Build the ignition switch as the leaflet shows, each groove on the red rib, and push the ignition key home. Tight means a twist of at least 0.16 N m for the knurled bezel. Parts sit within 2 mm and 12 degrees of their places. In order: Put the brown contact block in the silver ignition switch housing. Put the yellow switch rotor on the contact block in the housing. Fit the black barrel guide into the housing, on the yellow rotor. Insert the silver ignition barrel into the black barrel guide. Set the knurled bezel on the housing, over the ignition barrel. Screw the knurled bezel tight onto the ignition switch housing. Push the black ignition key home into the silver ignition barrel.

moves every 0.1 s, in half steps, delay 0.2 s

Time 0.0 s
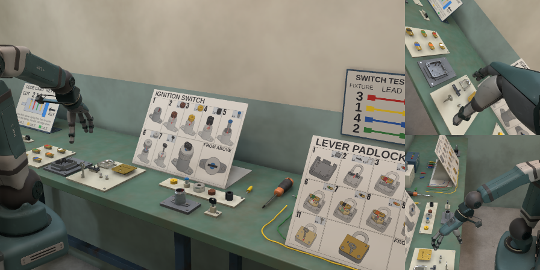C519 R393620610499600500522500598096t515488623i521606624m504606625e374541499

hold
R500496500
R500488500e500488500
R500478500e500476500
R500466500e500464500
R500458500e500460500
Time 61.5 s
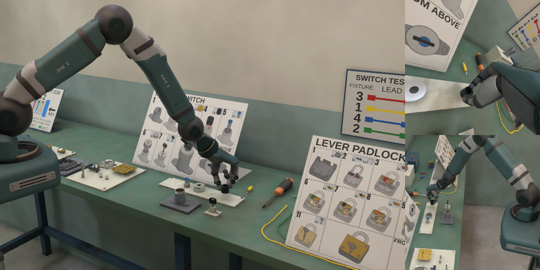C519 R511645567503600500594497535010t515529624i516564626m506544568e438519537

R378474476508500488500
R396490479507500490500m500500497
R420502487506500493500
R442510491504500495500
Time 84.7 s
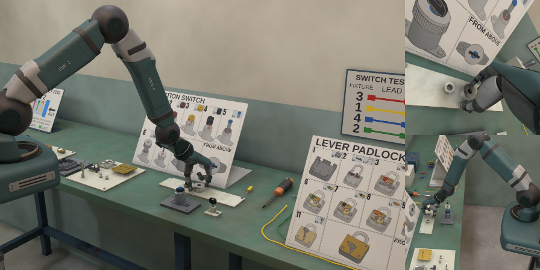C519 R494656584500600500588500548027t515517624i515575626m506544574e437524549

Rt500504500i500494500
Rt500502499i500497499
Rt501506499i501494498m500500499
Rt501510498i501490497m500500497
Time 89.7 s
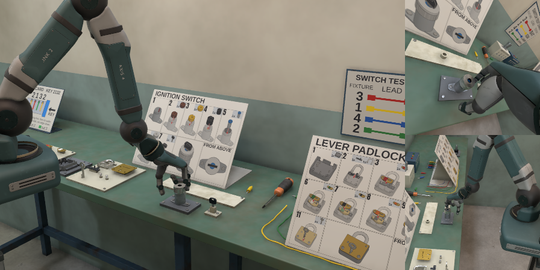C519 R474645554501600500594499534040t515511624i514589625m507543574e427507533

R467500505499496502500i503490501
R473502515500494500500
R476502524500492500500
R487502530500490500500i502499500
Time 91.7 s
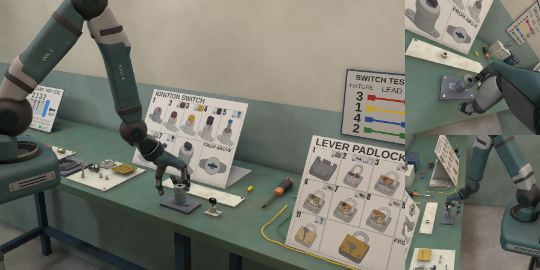C519 R474646555500600500594500534041t515511624i512590625m507543574e427508534

R470500503500496500500i503490501
R473500515500494500500i503493500
R477502522500492500500
R488502528500490500500
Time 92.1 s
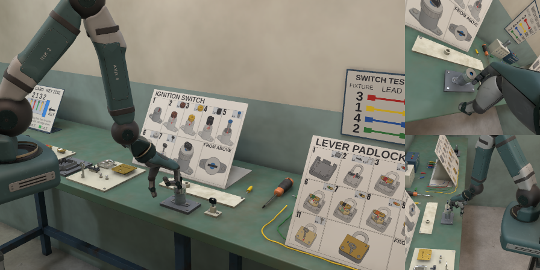C519 R469646552500600500594500534036t515511624i513580625m507543574e426507533

R495500530500490500500i502502500
R506500529i501503501
R515500527500496500500i501505501
R522502523500496500500i500507501
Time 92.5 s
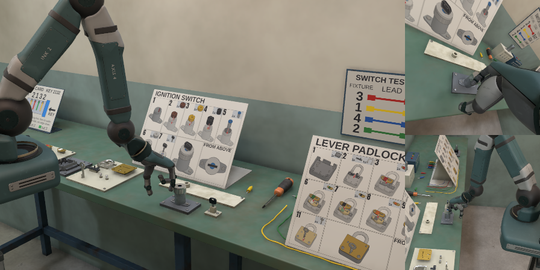C519 R466646557500600500592500539033t515511624i516576625m507543574e425507536

R530502517500498500500i499510500
R534500506500502500500i498512500
R535500496500506500500i498514500
R532500483500508500500i497512500
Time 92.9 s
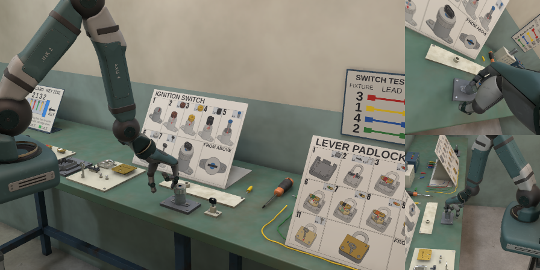C519 R469646562500600500591500542032t515511624i518574625m507543574e426508538

R528500475500508500500
R525500487i497500500
R527500502i497497500
R524500505i499495500
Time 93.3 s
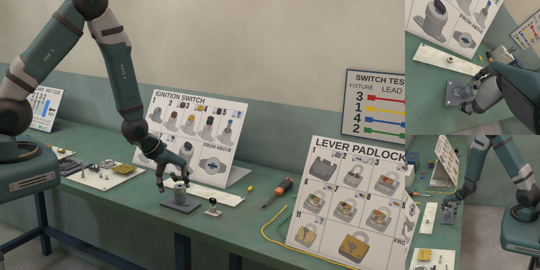C519 R476646560500600500593500538040t515511624i516589625m507543574e428509536

R514500502i501495500
Ri501496500
hold
hold
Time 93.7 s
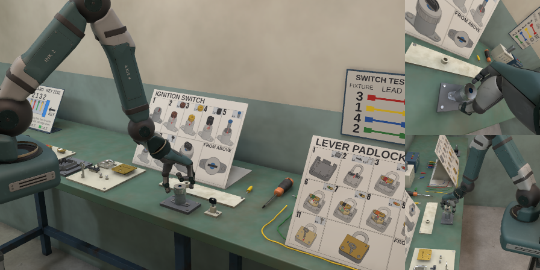C519 R479646561500600500593500538038t515511624i515584625m507543574e429509536

R486500483500504500500
R472500467500506500500
R471500464500506500500
R475502472500506500500
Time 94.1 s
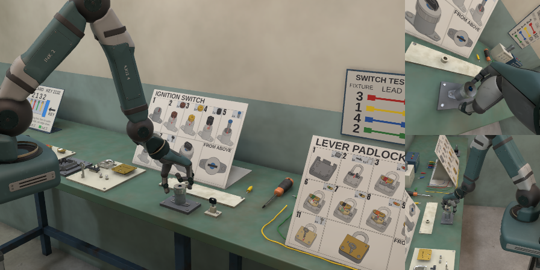C519 R477646558500600500593500536038t515511624i515584625m507543574e428509535

R473502479i501494500
R469500485i502491500
R466500494500498500500i502490500
R467500505500496500500i503489500
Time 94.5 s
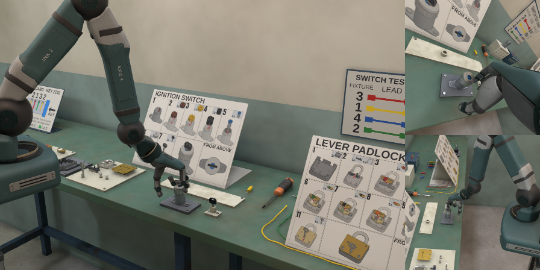C519 R473646553500600500594500533040t515511624i513589625m507543574e428508533

R473502515500492500500i502494500
R479502523499490502500
R488500528499490502500i501502500
R497500530500492500500i501504501
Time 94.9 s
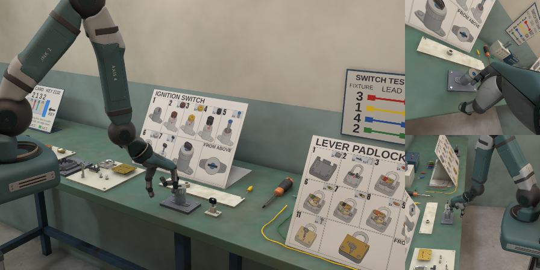C519 R467646554500600500593500536034t515511624i515577625m507543574e426507534

R507502531500494500500i501506501
R516502530500494500500i500507501
R524500524i499509500
R530500517i499511500
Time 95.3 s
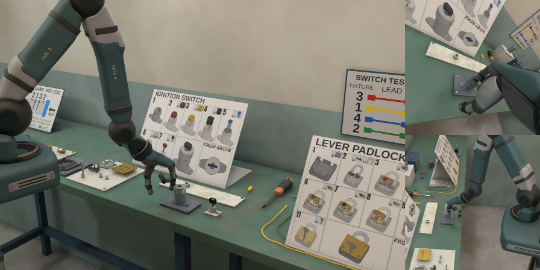C519 R467646560500600500591500541033t515511624i517575625m507543574e425507537

R536502506500502500500i498514500
R537502496500506500500i498515500
R532500483500508500500i496511499
R524500474500508500500
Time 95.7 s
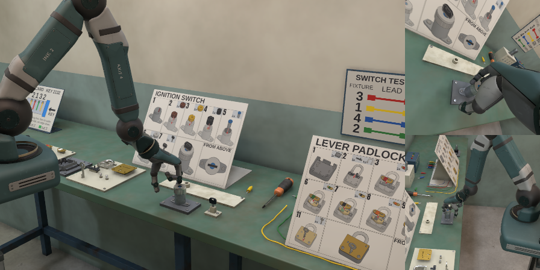C519 R472646562500600500591500541038t515511624i518586626m507543574e427508538

R513500470500508500500i497500500
R502500471500508500500i498497500
R494500471500508500500i499495500
R485500473i500493500
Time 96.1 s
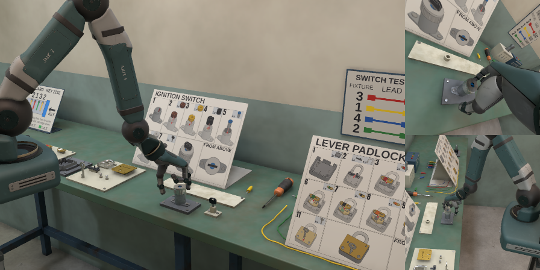C519 R476646557500600500593500536041t515511624i514591625m507543574e428509535

R475500478i501492501
R471500485i502491501
R472500483500502500500i502490501
R475500484i503490500
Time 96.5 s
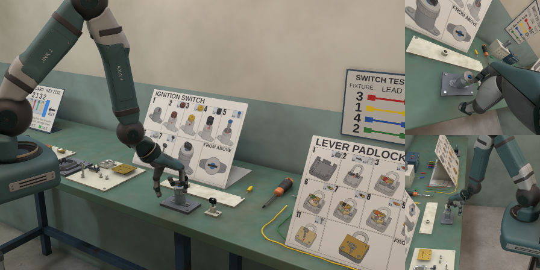C519 R472646553500600500594500533040t515511624i512589625m507543574e428508533

R466500500500496500500i502495500
R458500523500490500500i501501500
R468500545500484500500i500503500
R491500558500484500500i500503500
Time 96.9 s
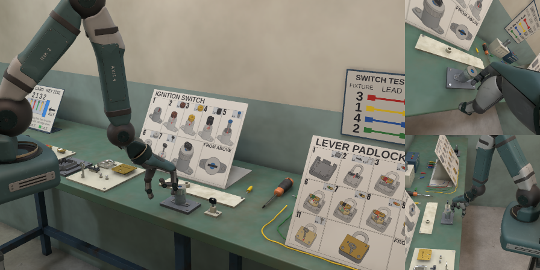C519 R466646552500600500594500534035t515511624i515578625m507543574e427507533

R517502555500488500500i500502500
R535500542
R540500520500500500500
R535498500500504500500
